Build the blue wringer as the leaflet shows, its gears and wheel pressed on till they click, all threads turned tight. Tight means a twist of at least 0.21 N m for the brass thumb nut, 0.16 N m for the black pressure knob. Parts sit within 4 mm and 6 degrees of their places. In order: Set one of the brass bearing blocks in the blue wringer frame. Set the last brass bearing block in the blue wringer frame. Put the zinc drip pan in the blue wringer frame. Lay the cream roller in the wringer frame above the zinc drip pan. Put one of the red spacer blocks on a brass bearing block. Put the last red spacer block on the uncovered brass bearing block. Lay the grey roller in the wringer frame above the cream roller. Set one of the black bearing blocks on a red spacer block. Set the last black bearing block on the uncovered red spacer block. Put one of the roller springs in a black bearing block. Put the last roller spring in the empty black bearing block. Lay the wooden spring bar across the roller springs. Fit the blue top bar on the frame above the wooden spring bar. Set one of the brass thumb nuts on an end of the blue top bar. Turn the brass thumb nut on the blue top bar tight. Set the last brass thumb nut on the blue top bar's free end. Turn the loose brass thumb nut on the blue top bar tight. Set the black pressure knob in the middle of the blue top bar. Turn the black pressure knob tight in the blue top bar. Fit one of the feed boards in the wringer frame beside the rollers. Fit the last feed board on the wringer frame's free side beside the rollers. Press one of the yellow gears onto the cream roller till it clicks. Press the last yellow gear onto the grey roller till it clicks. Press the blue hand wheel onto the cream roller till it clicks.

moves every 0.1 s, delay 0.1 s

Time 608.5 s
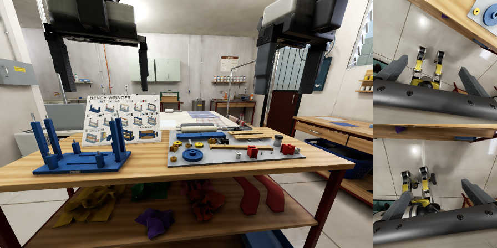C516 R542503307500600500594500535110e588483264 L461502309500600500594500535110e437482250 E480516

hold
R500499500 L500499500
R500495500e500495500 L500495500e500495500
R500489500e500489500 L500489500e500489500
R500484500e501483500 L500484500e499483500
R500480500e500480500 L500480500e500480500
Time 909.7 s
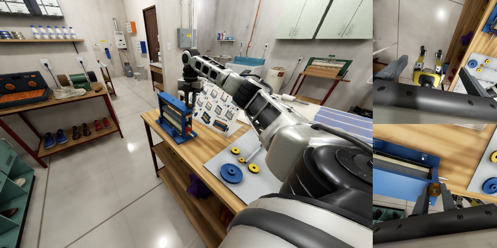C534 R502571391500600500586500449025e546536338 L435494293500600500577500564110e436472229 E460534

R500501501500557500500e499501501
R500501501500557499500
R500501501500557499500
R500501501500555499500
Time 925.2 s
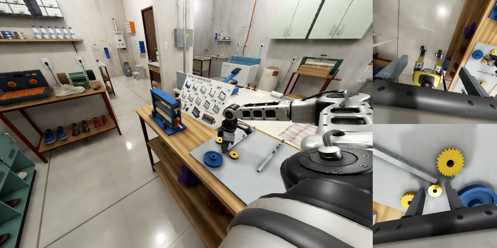C534 R546620364499600500483500401043e591538315 L435494293500600500577500564110e436472229 E460534

hold
R500500500500500500493
hold
R500500500500500500493
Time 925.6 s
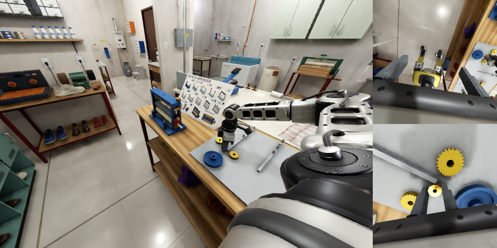C534 R546620364499600500483500401029e591538315 L435494293500600500577500564110e436472229 E460534

hold
hold
R500499500
R500492500500500500493
R500483500500500500504
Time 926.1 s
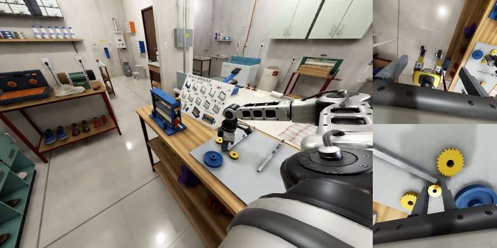C534 R546620364500600500483500401027e591538315 L435494293500600500577500564110e436472229 E460534

R500470500
R499460500
R495453501500498500500
R489450502500496500500
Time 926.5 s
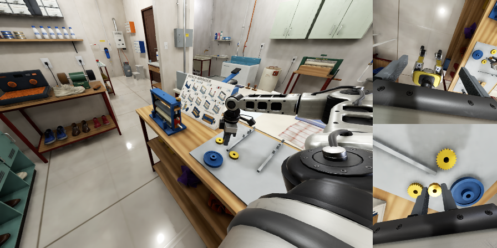C534 R545606365499600500483500401027e593535313 L435494293500600500577500564110e436472229 E460534

R478453504499492500500
R467459507499488499500
R462462508500486499500
R461463508500485500500
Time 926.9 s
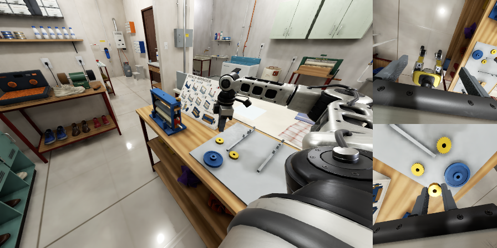C534 R535587367500600500497500400027e590536317 L436494293500600500577500564110e436472229 E460534

R461462508500485500500
R461463508500485500500e464500524
R463465507500486500500
R467467506500488500500
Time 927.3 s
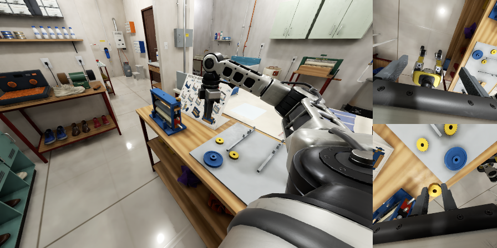C534 R519571370500600500519500402027e575539328 L436494293500600500577500564110e436472229 E460534

R475475505500491500500e474489512
R483484504501494500500e484487506 Le500500500
R492492502501497500500e493492503
Re497498501
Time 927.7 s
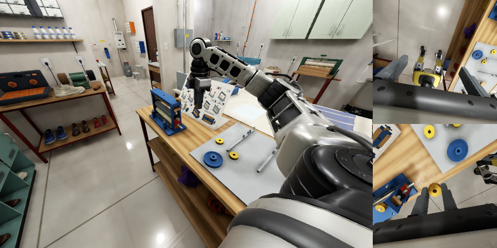C534 R509561372500600500531500405027e564535334 L435494293500600500577500564110e436472229 E460534

hold
hold
B501500500
B505500500
B513500500
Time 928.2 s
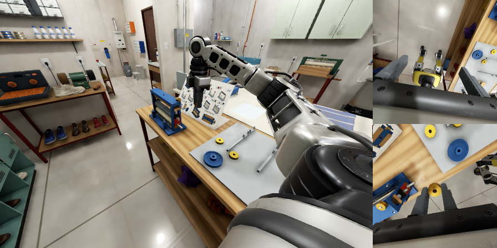C534 R509561372500600500531500405027e563534334 L435494293500600500577500564110e436472229 E460534

B522500500
B531500500
B539500500
B547500500
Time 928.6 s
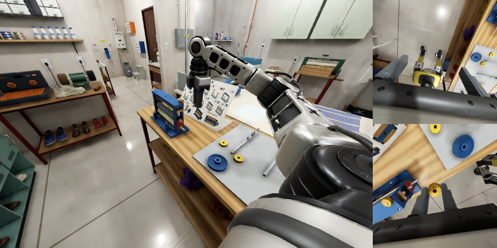C534 R509561372500600500531500405027e563534334 L436494293500600500577500564110e436472229 E460534

B554500501
B559500501
B564500500
B567500500
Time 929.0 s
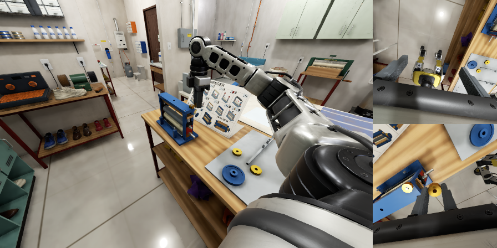C534 R509561372500600500531500405027e563534334 L435494293500600500577500564110e436472229 E460534

B570500500
B571500501
B571500500
B569500500
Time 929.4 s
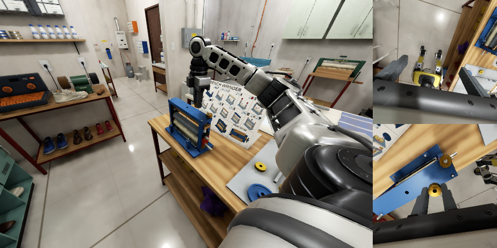C534 R509561372500600500531500405027e563534334 L435494293500600500577500564110e436472229 E460534

B567500500
B563500501
B558500501
R500500499 B552500500
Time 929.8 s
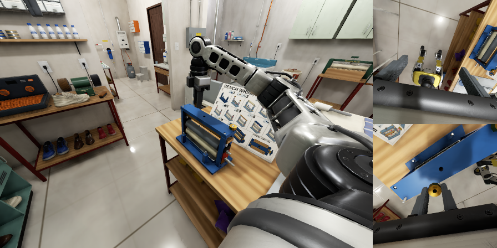C534 R509561372500600500531500405027e563534334 L435494293500600500577500564110e436472229 E460534

B546500500
B539500500
B530500500
B521500500
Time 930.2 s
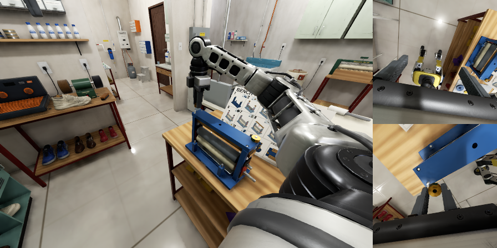C534 R509561372500600500531500405027e563534333 L435494293500600500577500564110e436472229 E460534

B512500500
hold
hold
hold
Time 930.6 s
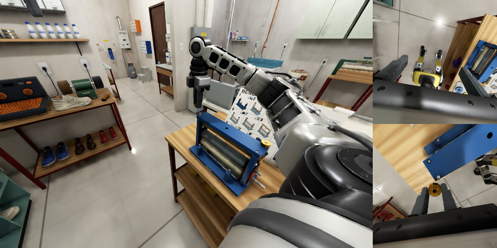C534 R509561372500600500531500405027e563534333 L436494293500600500577500564110e436472229 E460534

hold
hold
hold
hold
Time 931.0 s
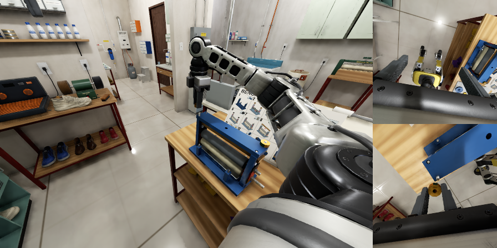C534 R509561372500600500531500405027e563534334 L436494293500600500577500564110e436472229 E460534

R503504498
R505508497
R506510496
R506509496500500501500
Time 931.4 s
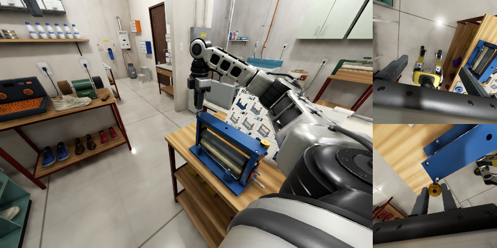C534 R510563371500600500531500405027e565535333 L435494293500600500577500564110e436472229 E460534

R504506498
hold
hold
hold
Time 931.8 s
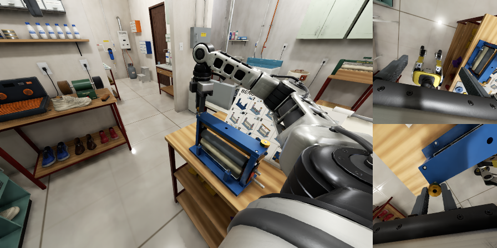C534 R511566370499600500531500405027e568536332 L435494293500600500577500564110e436472229 E460534

R500501500
R500502500
R500504500
R500505500
R500505500
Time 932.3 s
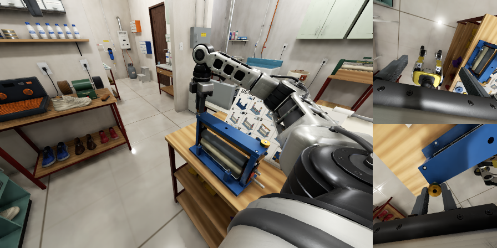C534 R511566370499600500531500405027e568536332 L435494293500600500577500564110e436472229 E460534

R500505500
R500504500499500500500
R499504500
R499505500
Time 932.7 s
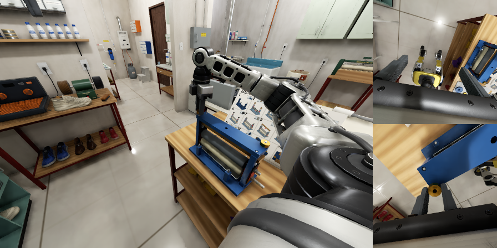C534 R511568370499600500531500405027e568537332 L435494293500600500577500564110e436472229 E460534

R500505500
R500504500
hold
hold
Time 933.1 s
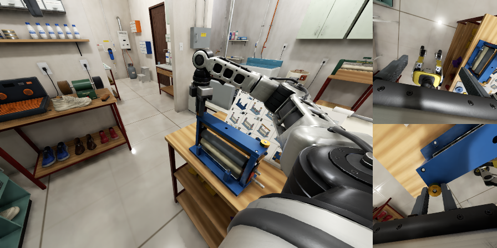C534 R511570370500600499531500405027e568537332 L436494293500600500577500564110e436472229 E460534

R500500500
hold
hold
hold
R500500500500500500513
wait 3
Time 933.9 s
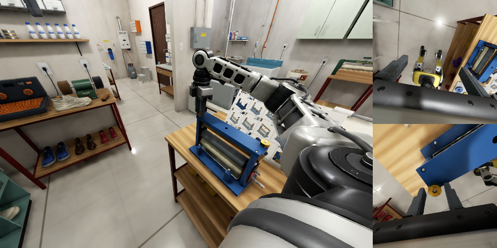C534 R512570370500600499531499405040e568537331 L435494293500600500577500564110e436472229 E460534

R500500500500499500500
R500501500500487500500
R499501500500472500500
R499501500500458500500
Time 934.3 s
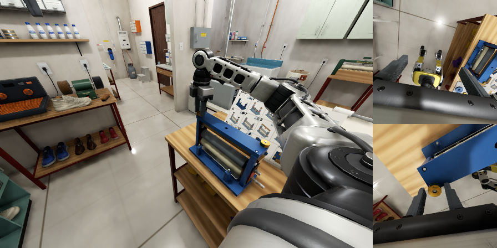C534 R512570370500600499543499410040e568537331 L435494293500600500577500564110e436472229 E460534

R500500500500449500500
R500500500500445501500
R500500500500444501500
R500500500500443501500e501497500
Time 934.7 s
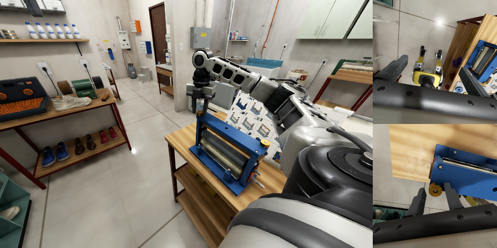C534 R511570370499600499593500462040e568538332 L436494293500600500577500564110e436472229 E460534

R501500500501443500500
R501500500501443501500
R500500500500443500500
R500500500500443500500
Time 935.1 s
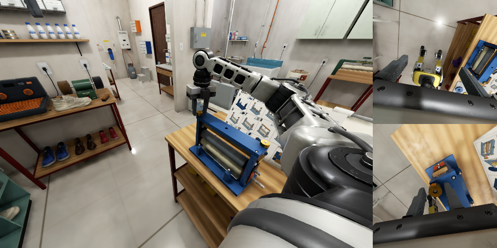C534 R512570370499600500590501543040e569537331 L436494293500600500577500564110e436472229 E460534

R500500500500444500500
R500500500500444501500
R500500500500443501500e501497500
R500500500500443501500
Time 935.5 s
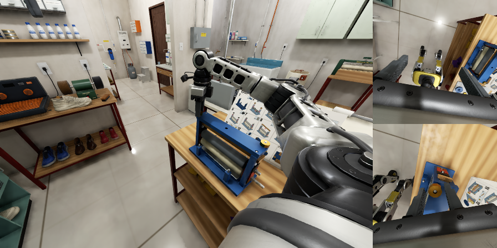C534 R511570370499600499529501596040e568538331 L435494293500600500577500564110e436472229 E460534

R500499500501443500500
R500500500501443500500
R500500500500443500500
R501500500500444500500
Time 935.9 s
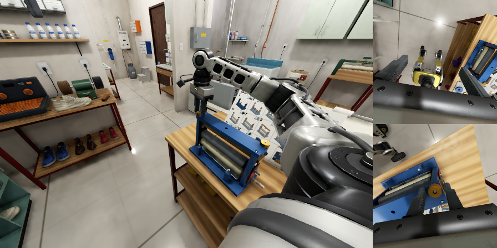C534 R512570370499600499449500586040e569537331 L435494293500600500577500564110e436472229 E460534

R500500500500444501500
R500500500500443501500e501498500
R500500500500443501500
R501499501501449501500
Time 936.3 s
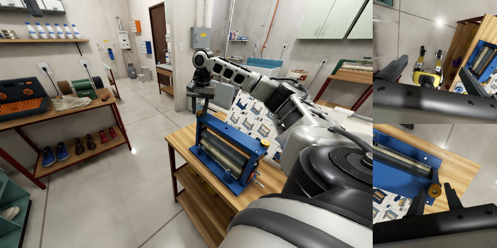C534 R512570370500600499402500520040e568537332 L435494293500600500577500564110e436472229 E460534

R501500500500458500500
R500500500500473500500
hold
hold
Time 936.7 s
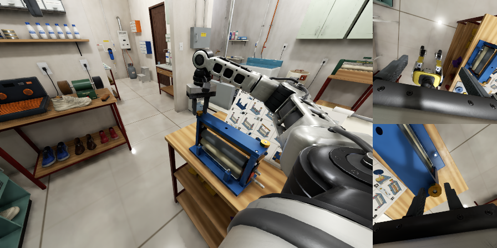C534 R512570370500600499405499469040e568537332 L435494293500600500577500564110e436472229 E460534

R500500500500500500491
hold
R500500500500500500491
hold
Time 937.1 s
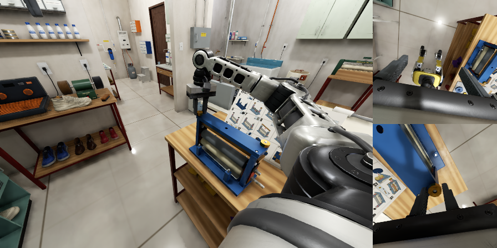C534 R512570370500600499405499469027e568537332 L435494293500600500577500564110e436472229 E460534

R500500500500501500491
hold
hold
R500500500500509500500
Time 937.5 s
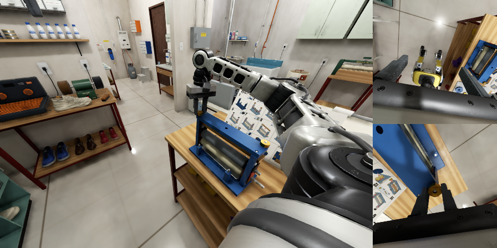C534 R512570370500600499405499469027e568537332 L436494293500600500577500564110e436472229 E460534

R500500500500521500500
R500500500500535499500e501497500
R500500500500547499500
R500500500500554499500
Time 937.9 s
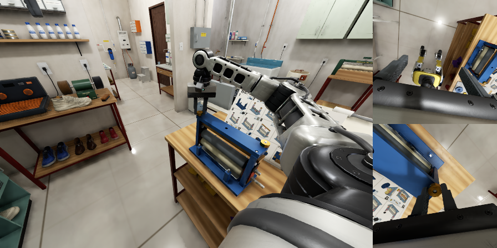C534 R512570370499600499400500507027e568537331 L436494293500600500577500564110e436472229 E460534

R500500500500556499500
R500500500500556499500
R500501500499555499500
R500501500499555499500
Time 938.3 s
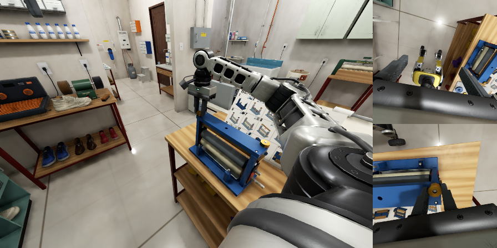C534 R512570370499600499436500577027e569537331 L435494293500600500577500564110e436472229 E460534

R500501500499556499500e501498500
R500500500499556499500
R500500500499556499500
R500501500499556499500
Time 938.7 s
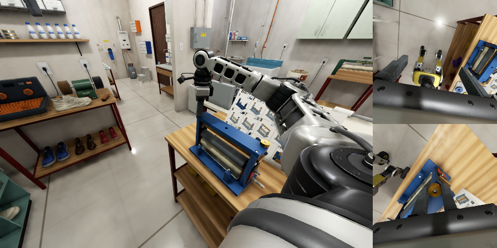C534 R512570370499600500512500599026e569537331 L435494293500600500577500564110e436472229 E460534

R500501500499556500500
R500501500499555500500
R500501500499555500500
R500501500499556500500e499498501
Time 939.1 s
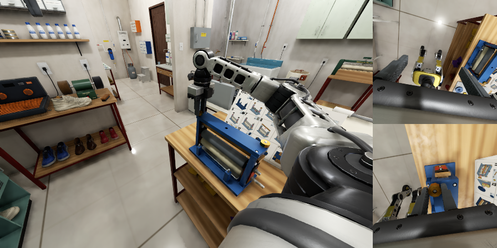C534 R512570370499600500580500560026e569538331 L435494293500600500577500564110e436472229 E460534

R500501500499556500500
R500501500499556500500
R500501500499556500500
R500501500500556500500
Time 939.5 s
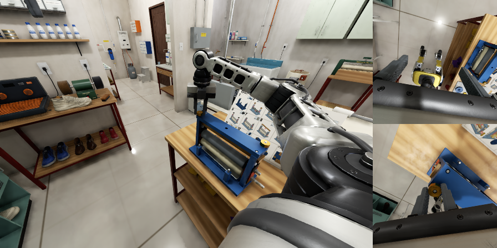C534 R512570370500600500598500482026e569537331 L436494293500600500577500564110e436472229 E460534

R500501500500556500500e501498500
R500501500500555499500
R500501500500555499500
R500501500499556500500
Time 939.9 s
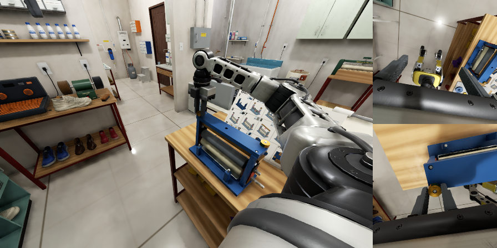C534 R512570370500600500555500416026e569537331 L435494293500600500577500564110e436472229 E460534

R500501500499555500500
R500501500499547499500
R500501500499535499500
R500500500499520500500
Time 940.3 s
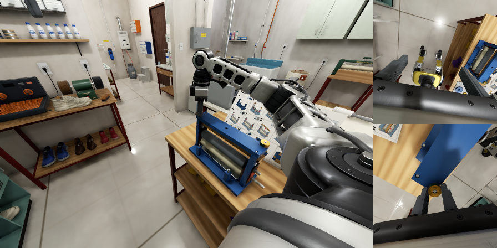C534 R512570370500600500485500401026e568538332 L435494293500600500577500564110e436472229 E460534

R500500500500508500500
hold
hold
R500500500500500500513
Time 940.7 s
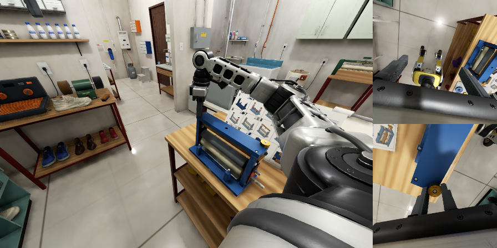C534 R512570370500600500474500404026e568538331 L435494293500600500577500564110e436472229 E460534

hold
hold
hold
R500500500500499500500
R500500500500488500500
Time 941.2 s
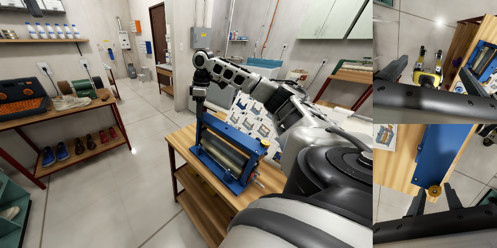C534 R512570370500600500474500404039e568538331 L435494293500600500577500564110e436472229 E460534

R500500500500474500500e501497500
R500500500500460500500
R500500500500450500500
R500500500500445500500
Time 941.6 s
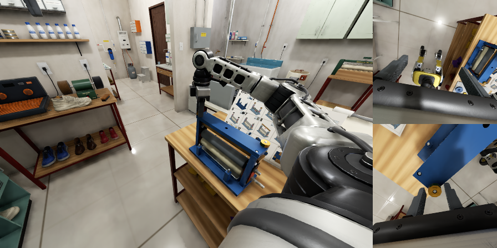C534 R512570370500600500517500401039e568537331 L435494293500600500577500564110e436472229 E460534

R500500500500443500500
R500500500500443500500
R500501500500443500500e501497500
R500500500500443500500
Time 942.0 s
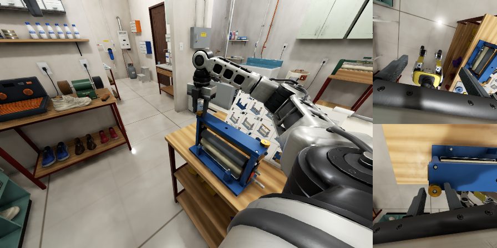C534 R512570370500600500584500446039e568538332 L436494293500600500577500564110e436472229 E460534

R500500500500444500500
R500500500500444500500
R500500500500443500500
R500500500500443500500
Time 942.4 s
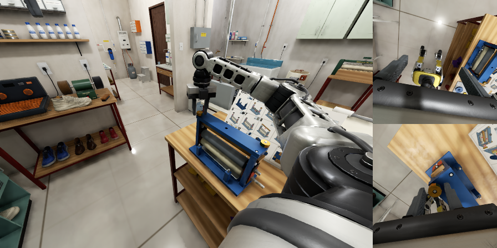C534 R512570370500600500597500525039e569537331 L436494293500600500577500564110e436472229 E460534

R500500500500443500500
R500500500500443500500e501497500
R500500500500443500500
R500500500500444500500
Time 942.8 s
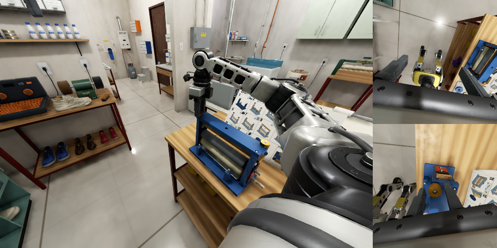C534 R512571370500600500546500589039e569537331 L435494293500600500577500564110e436472229 E460534

R500500500500444500500
R500500500500443500500
R500500500500443500500
R500500500500443500500
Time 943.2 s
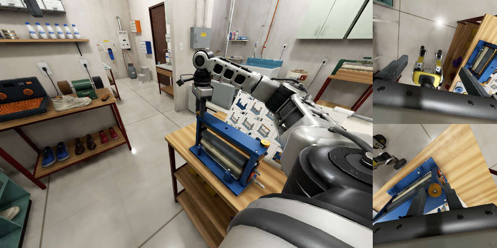C534 R512571370500600500466500594039e569537331 L435494293500600500577500564110e436472229 E460534

R500500500500443500500e501497500
R500500500500443501500
R500500500500444501500
R500500500500444500500
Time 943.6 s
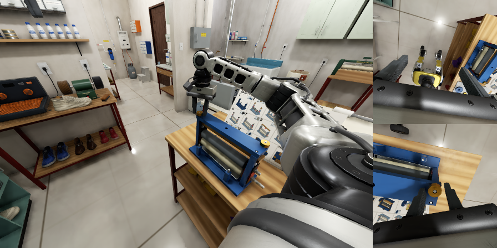C534 R512570370499600500408499538039e569537331 L436494293500600500577500564110e436472229 E460534

R500500500500444500500
R500500500500450500500
R500500500500459500500
R500500500500475500500
